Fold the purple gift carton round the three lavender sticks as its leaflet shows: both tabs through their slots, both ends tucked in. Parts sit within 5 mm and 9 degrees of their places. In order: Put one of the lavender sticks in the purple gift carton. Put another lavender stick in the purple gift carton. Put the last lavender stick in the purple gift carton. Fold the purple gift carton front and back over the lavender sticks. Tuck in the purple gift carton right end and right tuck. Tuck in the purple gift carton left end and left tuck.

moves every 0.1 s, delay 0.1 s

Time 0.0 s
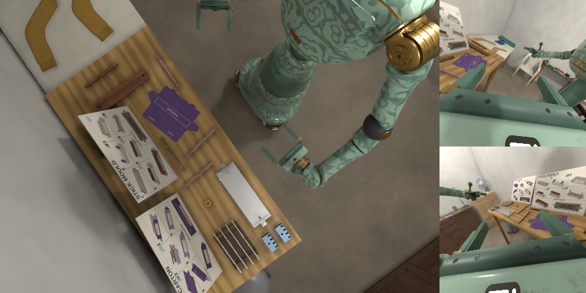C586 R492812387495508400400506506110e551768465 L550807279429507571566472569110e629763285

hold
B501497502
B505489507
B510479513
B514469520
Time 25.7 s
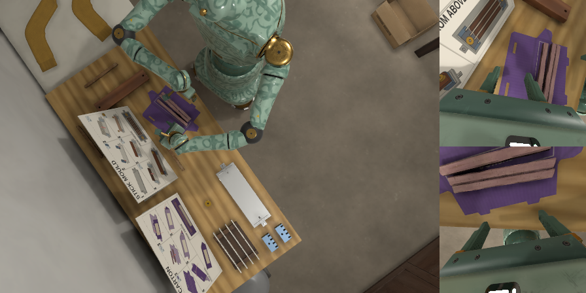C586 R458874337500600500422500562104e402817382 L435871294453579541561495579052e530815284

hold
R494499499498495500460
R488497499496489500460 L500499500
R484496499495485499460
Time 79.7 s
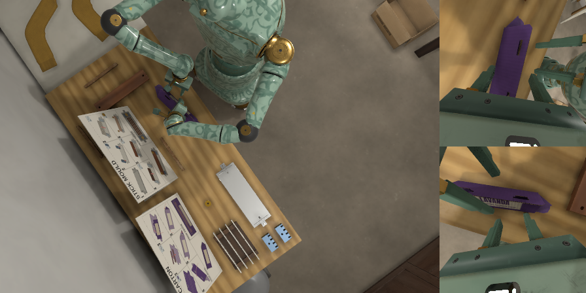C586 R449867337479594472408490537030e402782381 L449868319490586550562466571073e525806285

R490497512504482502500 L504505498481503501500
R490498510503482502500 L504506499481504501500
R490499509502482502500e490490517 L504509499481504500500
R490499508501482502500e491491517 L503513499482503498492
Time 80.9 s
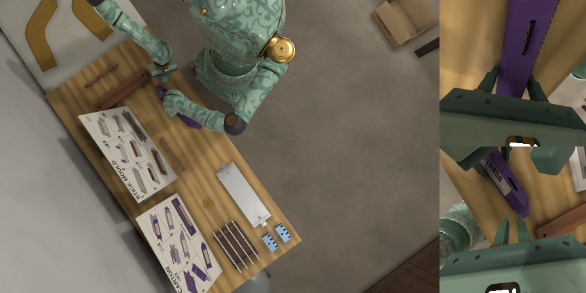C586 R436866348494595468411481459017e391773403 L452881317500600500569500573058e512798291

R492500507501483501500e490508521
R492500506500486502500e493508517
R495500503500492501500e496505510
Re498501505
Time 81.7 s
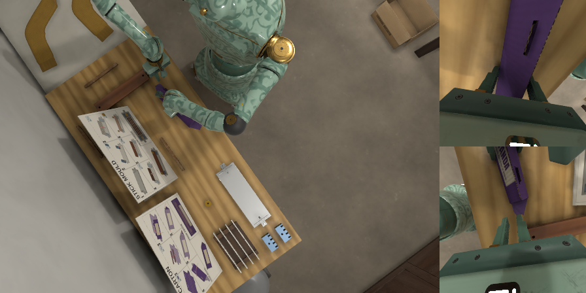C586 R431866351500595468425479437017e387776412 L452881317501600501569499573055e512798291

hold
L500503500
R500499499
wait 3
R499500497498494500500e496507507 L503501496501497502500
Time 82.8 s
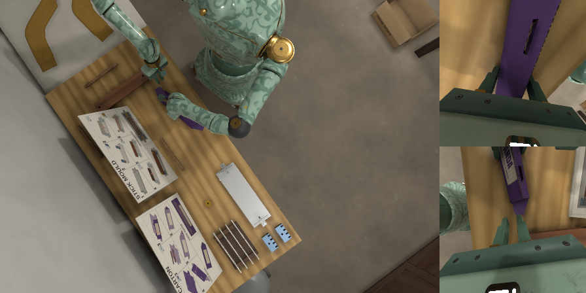C586 R430866348507593464436476427017e385780416 L454881314496600502563501578055e517799288

R498502491494483498500 L509495490503493504500
R497502490494483498500 L508494491503493503500
R498502491494483498500e497509508 L507495492503494503500
R498501491494483498500e497513508 L504496495
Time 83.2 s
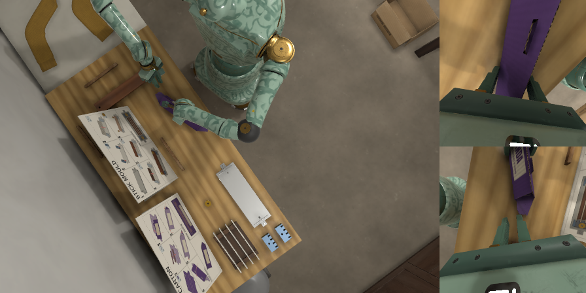C586 R429867344519589459456471415017e383785420 L458879310491599506555500584055e525799284

R497501491494483498500
R497501491493484498500 L500499501500499500500
R497502492493484499500
R497502491494483499500 L501500500500500500500
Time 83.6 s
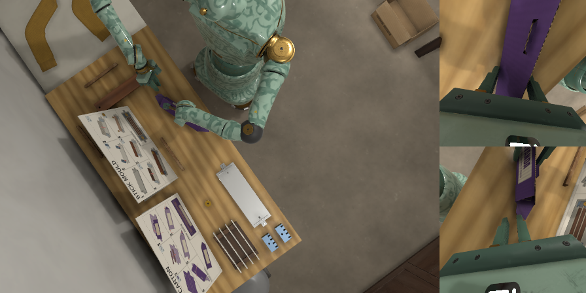C586 R428868340531585457476464410017e382789422 L458878309489599507552500585055e528799283

R498501491494483498500
R499501492494485498500
R498501494495487499500
R499500497497492500500
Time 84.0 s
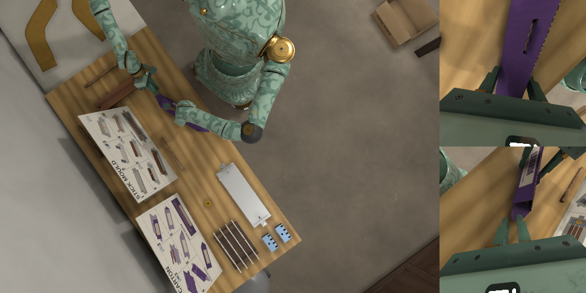C586 R427868336543580459495457410017e382794422 L458879309489599507553500585055e528799283

R500499499498497500500
hold
R501500501 L500499501
hold
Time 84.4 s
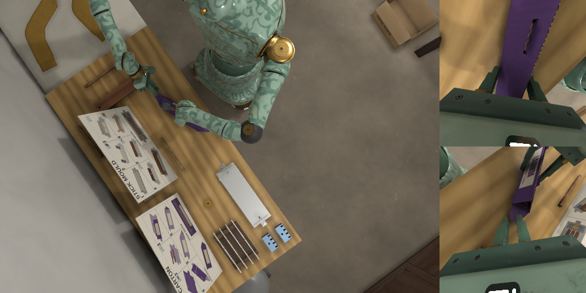C586 R427868336545579459500455411017e382796422 L458878309489599507553500585055e528799283

R501501500
R504505500497501501500
R508510500493501502500
R508512500494501502500
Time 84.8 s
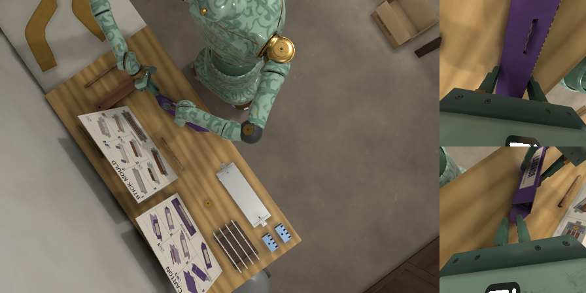C586 R428870336544579457499452412017e382796421 L458878309489599507553500585055e528799283

R506511499496500502500
R503508497
R501504494
R499501492
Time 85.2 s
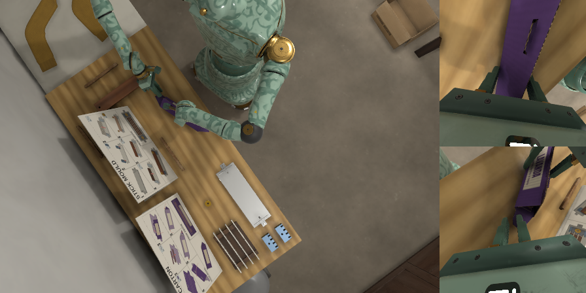C586 R430874335542577453501448415017e382798421 L458878309489599507553500585055e528799283

R499500492501501499500
R500500495508501498500
R499499497515501497500
R500498498518500497500
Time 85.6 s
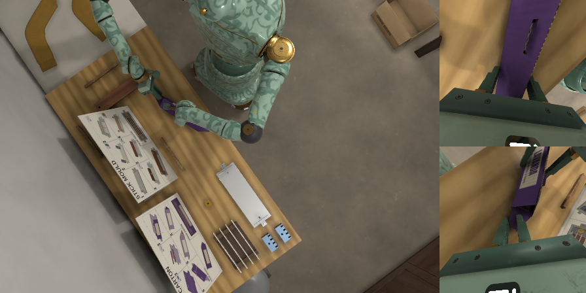C586 R429875332544580459499454411018e383799417 L458878309490599506552500586055e528799283

R500497498518501496500
R500497499518501496500
R500497499519501496500
R500497498519502496500
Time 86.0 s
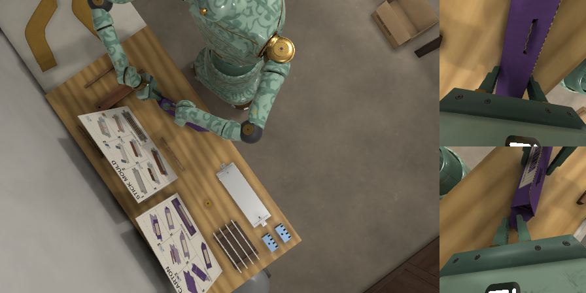C586 R429874332548586481496480402018e385797407 L458878309490599506551500586055e528799283

R500497497519502496500e512496471
R500497497518502496500
R500497496518502496500
R500497496518503496500
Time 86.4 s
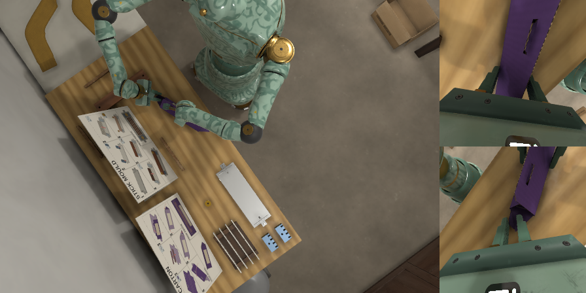C586 R429873331553585503493508401018e390796396 L458879309490599506551500586055e528799283

R500497496517503496500
R500497495515502497500
R500497494513502498500
R500498495510501499500
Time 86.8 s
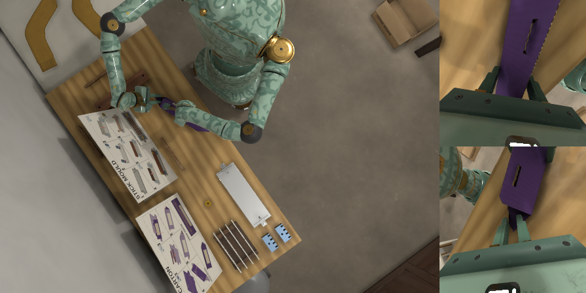C586 R429872329558579521491531406017e397798385 L458878309490599506552500585055e528799283

R500498496506501500500
R500499497503500500500
R499499500501500500500
R494498505
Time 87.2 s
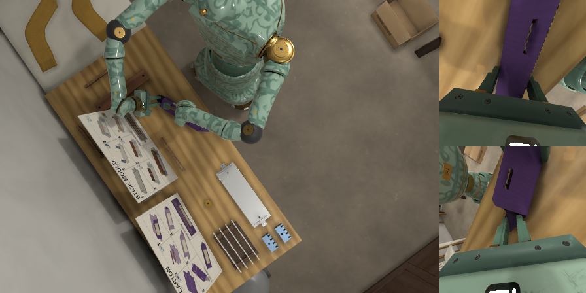C586 R429872327559576527491539409017e402800378 L458878309489599507553500585055e528799283

R488496509499502500500
R487497511502508500500
R491499511505514500500
R494502511507516499500
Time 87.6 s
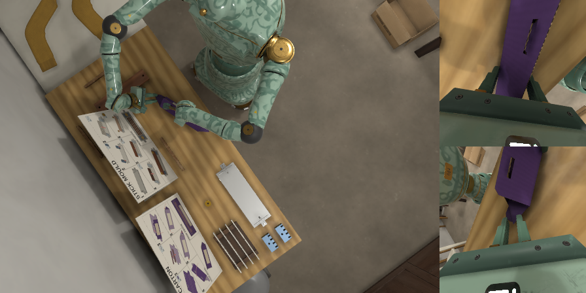C586 R425871330561576524483541410017e399799382 L458878309489599507553500585055e528799283

R495503511507517499500
R496503510507517499500e489499516
R496503510507517500500
R496503510507517500500
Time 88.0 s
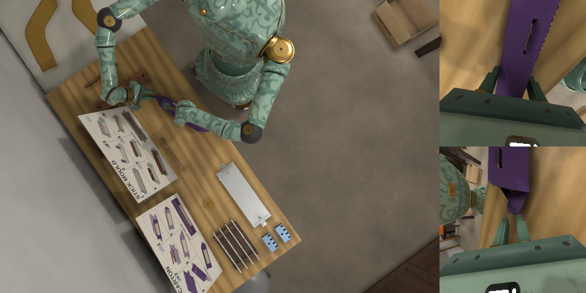C586 R422872335566573516463550422017e394799389 L458878309489599507553500585055e528799283

R496504510507517499500
R501506506505517499500
R506508502503516500500
R511507497501514500500
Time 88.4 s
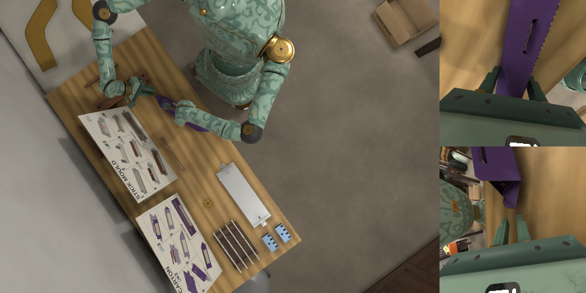C586 R422875337569572505446557438017e389799397 L458878309489599507553500585055e528799283

R512505494499510500500
R508502496498506498500 L500501500499500498500
R503500498497502497500 L500503500497500496500
R501500500497500496500 L499505501496500495500
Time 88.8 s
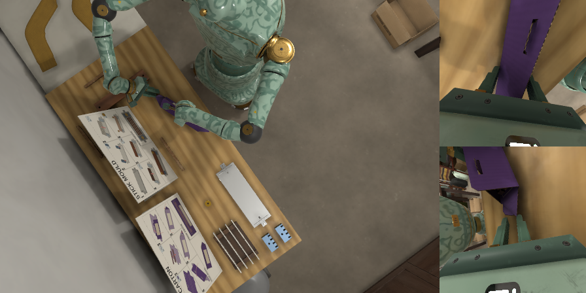C586 R426877336571571496439557445017e387801401 L458879309491599506553500585055e527799283

R501500500497500495500 L500504501496500495500
R502501499497500495500 L500504501497500496500
R503500497497500496500 L500504500498500496500
R504497496 L500503501
